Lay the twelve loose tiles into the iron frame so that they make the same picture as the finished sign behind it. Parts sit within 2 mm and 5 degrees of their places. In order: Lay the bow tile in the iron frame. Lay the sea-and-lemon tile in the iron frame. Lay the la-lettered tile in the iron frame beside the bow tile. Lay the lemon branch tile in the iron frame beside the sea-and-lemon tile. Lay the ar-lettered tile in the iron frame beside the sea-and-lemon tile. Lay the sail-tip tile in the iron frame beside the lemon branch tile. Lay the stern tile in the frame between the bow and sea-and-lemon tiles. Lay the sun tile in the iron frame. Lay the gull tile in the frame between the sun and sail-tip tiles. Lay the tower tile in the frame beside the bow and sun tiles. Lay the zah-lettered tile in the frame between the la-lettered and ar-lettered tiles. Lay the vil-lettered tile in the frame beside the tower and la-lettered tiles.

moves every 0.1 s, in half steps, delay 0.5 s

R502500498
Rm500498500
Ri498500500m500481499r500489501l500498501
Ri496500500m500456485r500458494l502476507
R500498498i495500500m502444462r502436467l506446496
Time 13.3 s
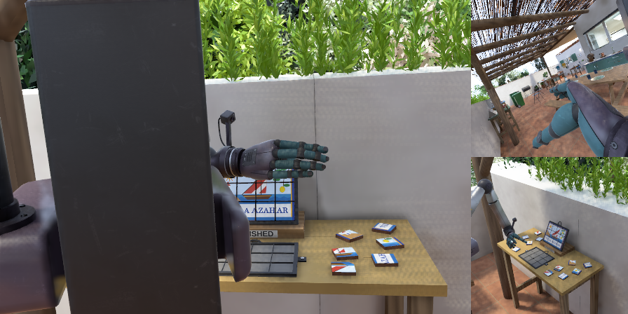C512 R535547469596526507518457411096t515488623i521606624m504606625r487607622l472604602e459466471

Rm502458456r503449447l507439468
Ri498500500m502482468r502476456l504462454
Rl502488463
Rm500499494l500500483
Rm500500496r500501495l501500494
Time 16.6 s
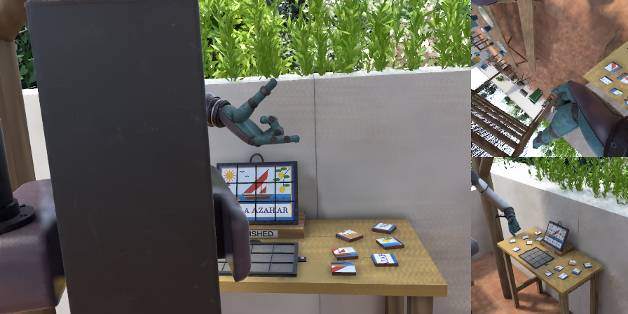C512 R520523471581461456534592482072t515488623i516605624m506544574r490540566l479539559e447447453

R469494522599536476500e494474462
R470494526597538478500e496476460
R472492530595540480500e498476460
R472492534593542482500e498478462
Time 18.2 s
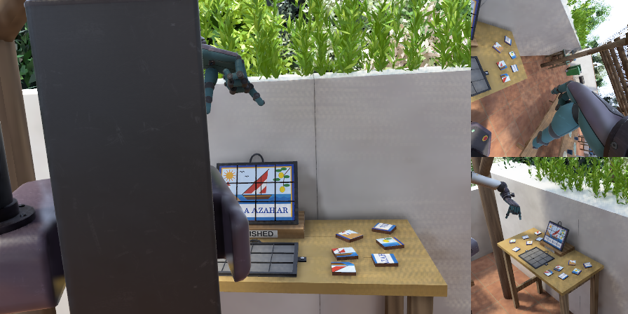C512 R497519491516592463598491520072t515488623i516605624m506544574r490540566l479539559e445431427

R493474516542534505500
R495476514536530506500
R497480512532528506500e511494485
R499482510528524506500
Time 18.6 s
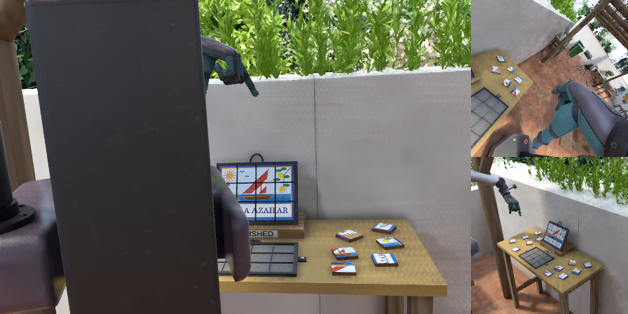C512 R495514498509599495599491490072t515488623i516605624m506544574r490540566l479539559e446428422

R499484508524520504500
R500486506518516505500
R500490504514512503500
R500492502510508503500
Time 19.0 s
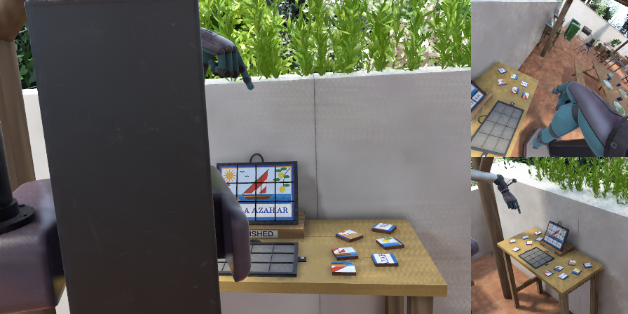C512 R493510502507598517595499469072t515488623i516605624m506544574r490540566l479539559e447427419

hold
hold
R502498496500502500500
hold
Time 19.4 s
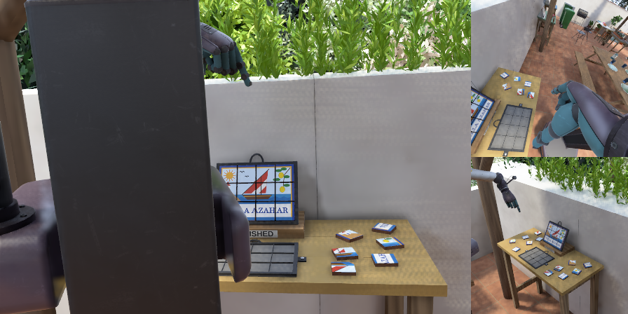C512 R493508504507595529591506459072t515488623i516605624m506544574r490540566l479539559e448426417

hold
hold
hold
hold
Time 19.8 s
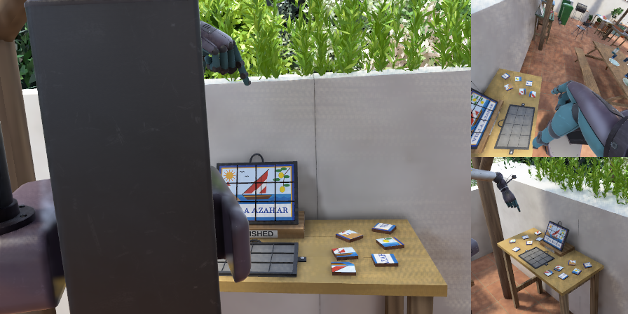C512 R492507505506595531590508457072t515488623i516605624m506544574r490540566l479539559e449426416

R506498496
hold
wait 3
B502502497
B510507489
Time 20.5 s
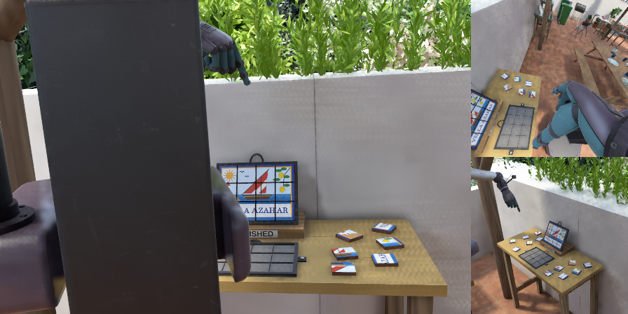C512 R493507504507595531590508457072t515488623i516605624m506544574r490540566l479539559e449426416

B521515476
B533524463
B542530453
B548534447
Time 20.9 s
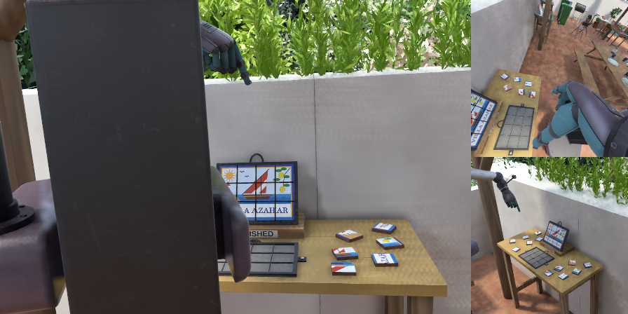C512 R493507504507595531590508457072t515488623i516605624m506544574r490540566l479539559e449426416

B550535444
B549534444
B545530448
B538526456
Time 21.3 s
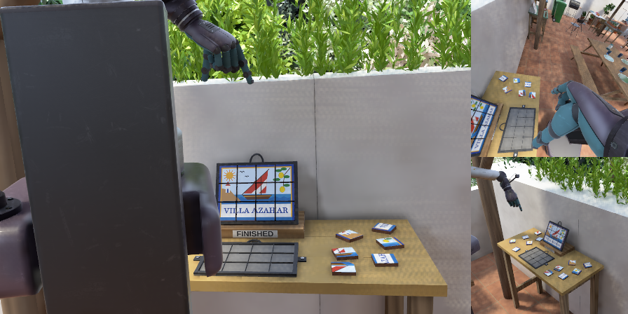C512 R494507512510595530585508448072t515488623i516605624m506544574r490540566l479539559e441426429

B528520467
B517512480
hold
hold
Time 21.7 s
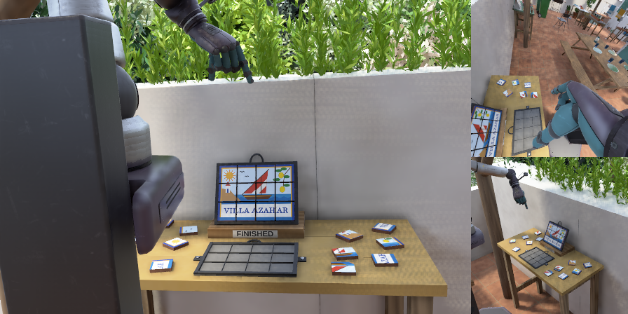C512 R497507526515595528575508435072t515488623i516605624m506544574r490540566l479539559e432426452

hold
hold
hold
hold
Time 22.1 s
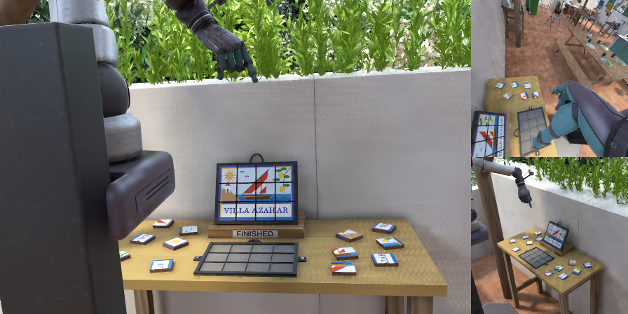C512 R500507531517595527571508430072t515488623i516605624m506544574r490540566l479539559e430426461

hold
hold
hold
R501502497
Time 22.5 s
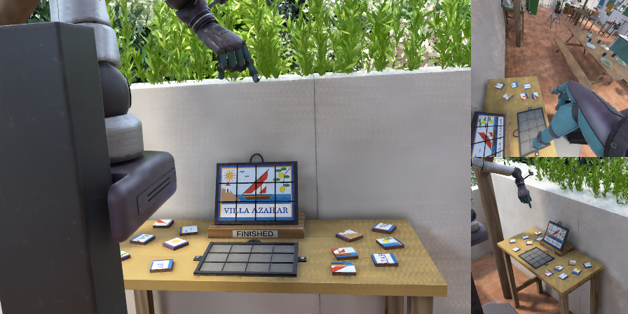C512 R500507530516595527571508430072t515488623i516605624m506544574r490540566l479539559e430426462

R501508497e499510503
R501516497e500518500
R501526497e500528500
R501534497e502536499
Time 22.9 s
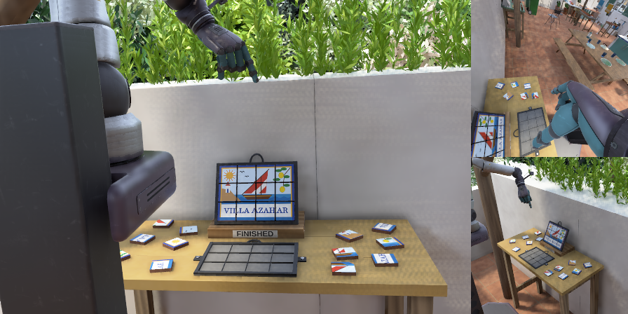C512 R500507531516595527571508430072t515488623i516605624m506544574r490540566l479539559e430426462

R501542497e500544500
R501550497e500550500
R501558497e499552503
R501560497e498552505
